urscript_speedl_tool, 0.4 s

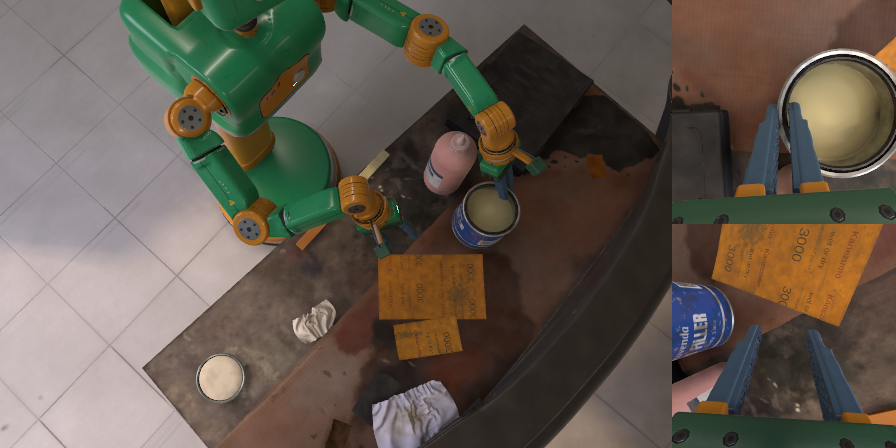R 123 1124 270, 43 90 -11, -89 40 -20, 44. L 341 1106 364, 32 91 -25, -60 -1 -80, 9. Camera 1223, -1 97 26, 100 1 0

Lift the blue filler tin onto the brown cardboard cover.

speedl(in_tool([-0.048, 0.154, -0.034, -0.23, -0.40, 0.97]), a=5) # right
rq_move(113) # right
speedl(in_tool([0.000, 0.001, 0.000, 0.00, 0.00, 0.00]), a=5) # left
rq_move(255) # left
